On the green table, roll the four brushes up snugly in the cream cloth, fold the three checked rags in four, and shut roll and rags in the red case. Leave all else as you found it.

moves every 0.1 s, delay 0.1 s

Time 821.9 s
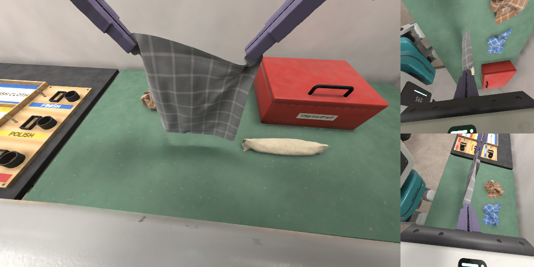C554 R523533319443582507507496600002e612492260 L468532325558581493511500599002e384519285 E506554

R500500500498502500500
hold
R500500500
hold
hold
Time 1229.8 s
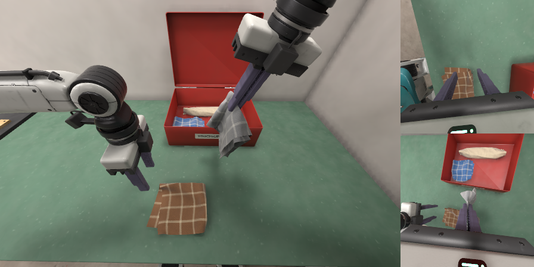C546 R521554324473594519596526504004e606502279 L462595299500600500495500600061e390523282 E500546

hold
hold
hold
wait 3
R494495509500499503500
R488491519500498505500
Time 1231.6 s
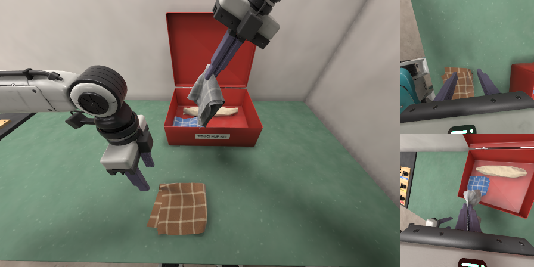C546 R505545349454588515589544511004e590506290 L462595299500600500495500600061e390523282 E500546

R486504524500498504500
R486504524500498504500
R485504524501498504500
R486505522501498503500
R490511516501498502500
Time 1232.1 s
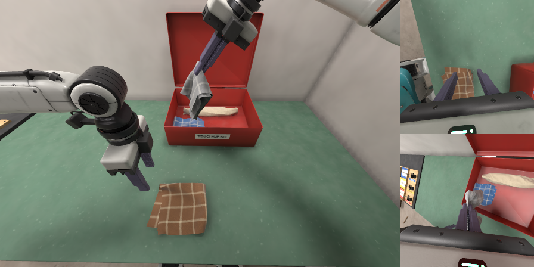C546 R497547362448584512585551515004e577511297 L462595299500600500495500600061e390523282 E500546

R494517510
R497519508500499501500
R497519507500499502500e496507504
R496520507e496508504
R496519507500499501500e495511503
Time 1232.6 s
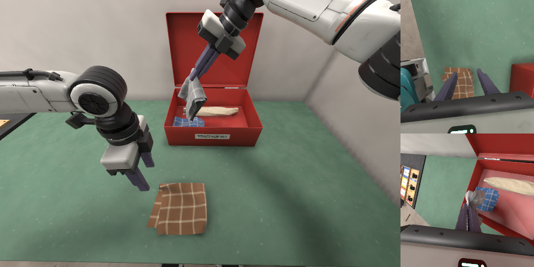C546 R494556368445583511583553517004e571516300 L463595299500600500495500600061e390523282 E500546

R496519507500498501500
R497520506
R504518504
R511516503501501499500
R515515502500501498500
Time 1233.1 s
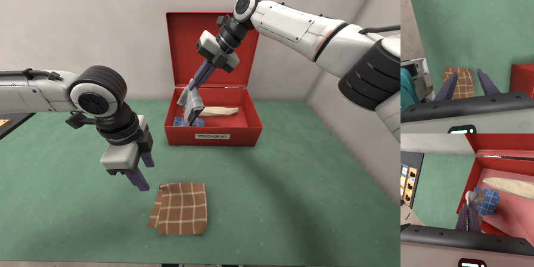C546 R493567371444582510582554519004e570523301 L463595299500600500495500600061e390523282 E500546

R515514500500500497500
R514511500
R514508501500500498500
R515506501
R514506501500500498500
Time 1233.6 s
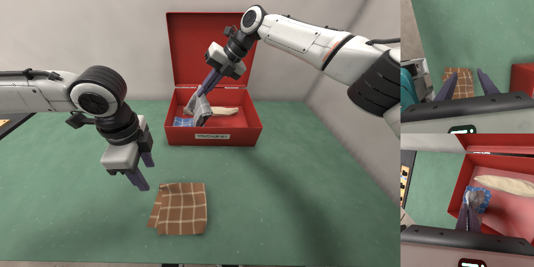C546 R501573372447584511584551519004e575525301 L462595299500600500495500600061e390523282 E500546

R514506501500500498500e507498498
R514506501500500498500
R514506501500501498500
R514507501
R515506501500500499500
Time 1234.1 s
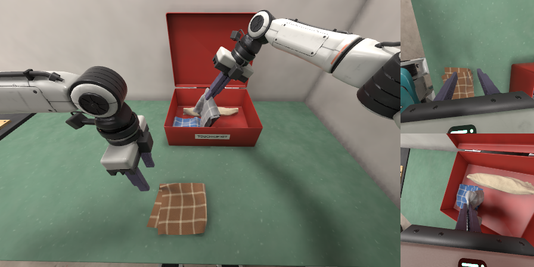C546 R508577373450586511586547518004e579526300 L462596299500600500495500600061e390523282 E500546

R515506501500500498500
R516506502
R516506502500500498500
R516506502500500498500
R515506502501500498500
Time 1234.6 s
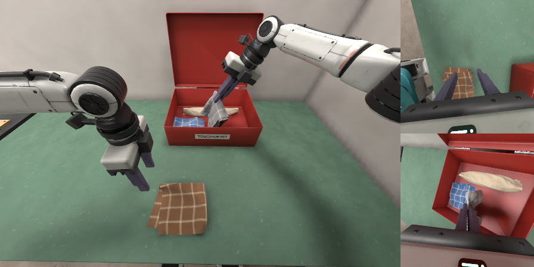C546 R517580374453587511588545518004e583527299 L462596299500600500495500600061e390523282 E500546

R515506502
R516507501500501498500e506498498
R517510502500501497500
R517512502500501497500
R517514502500502496500
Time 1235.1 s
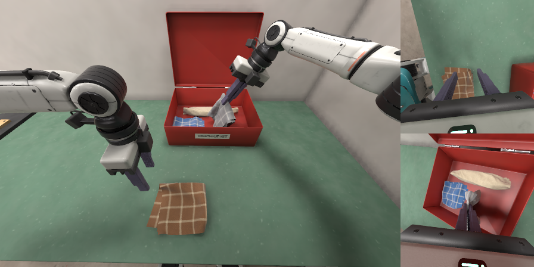C546 R526584375456589512589541517004e587527298 L463595299500600500495500600061e390522282 E500546

R517514502500502496500
R517514502501501496500
R516513502501501497500
R509508502500501498500
R503503501
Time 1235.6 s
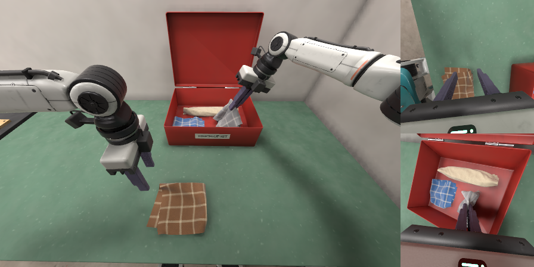C546 R534591376462591514592536515004e590530297 L463595299500600500495500600061e390522282 E500546

R500500500
hold
hold
hold
hold
R495496499501498500500
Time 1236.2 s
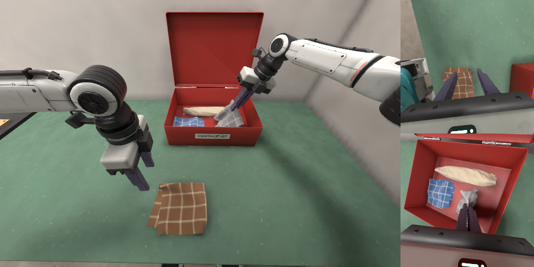C546 R536592376463592514593535515004e590530297 L462595299500600500495500600061e390522282 E500546

R490492499501497500500
R488490499501496500500
R489491498501496499500
R489491498501496499500
R488491498501496500500
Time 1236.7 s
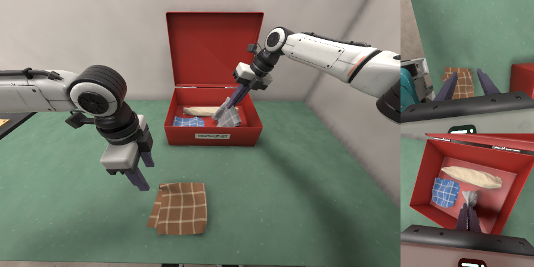C546 R531588375463592514592534521004e588528298 L462595299500600500495500600061e390522282 E500546

R488491499500496500500
R489492499500496500500e491493501
R491496499501495500500
R493500499502495500500
R494503498502495501500
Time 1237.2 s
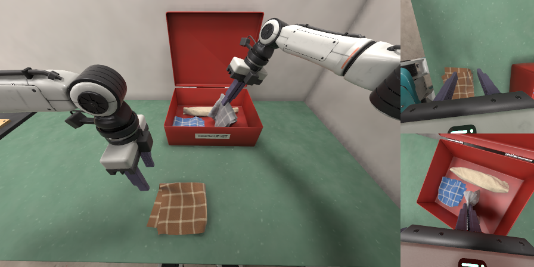C546 R525584375462592512590533529004e583526299 L463595299500600500495500600061e390522282 E500546

R493503499501495501500
R493503499501495500500
R494503499502495500500
R500506499e503508501
R506509500501499499500e504510501
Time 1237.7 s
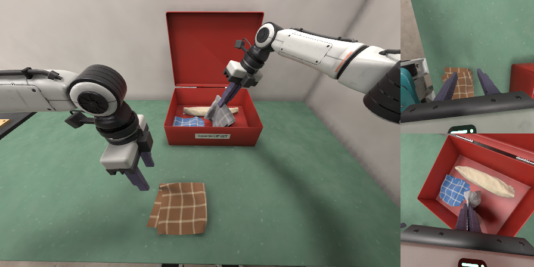C546 R522586374460591511586533538004e582527300 L463595299500600500495500600061e390522282 E500546

R509511500
R510510500500500499500
R510511500500500498500
R509510501501501498500
R510509501501502498500
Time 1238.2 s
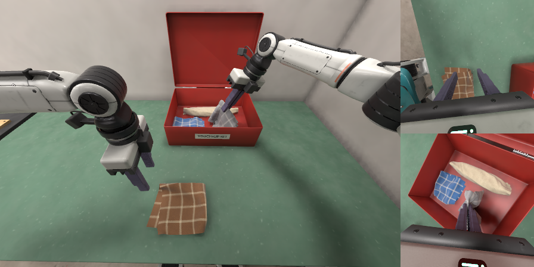C546 R526592374463592511587530538004e585532299 L462595299500600500495500600061e390523282 E500546

R512507501500503498500
R512507501499504498500
R511507501500504498500
R512507501500504498500
R513507501500504499500
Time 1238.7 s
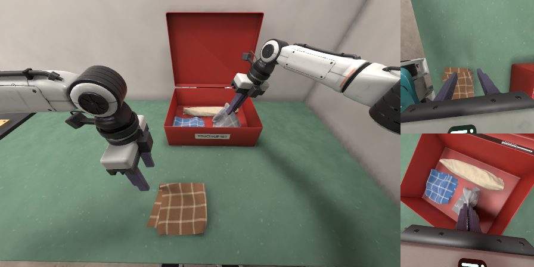C546 R533596375467593514591527533004e588533298 L463595299500600500495500600061e390523282 E500546

R512507501500503499500
R511506501500503498500
R506503501
R502501501
hold
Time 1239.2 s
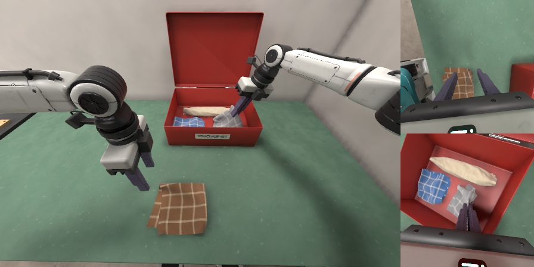C546 R538599375470594516593525528004e591534297 L462595299500600500495500600061e390523282 E500546

hold
hold
R505504500500503498500
R510508501499506497500
R512509501499507496500
R512510500499506496500
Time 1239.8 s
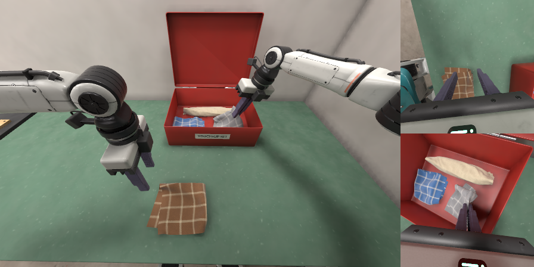C546 R540601375473595516594523524004e591534297 L462595299500600500495500600061e390523282 E500546

R512510501499506496500
R512510501499506496500
R510510500499506495500
R508510500499505494500
R506510501500505494500
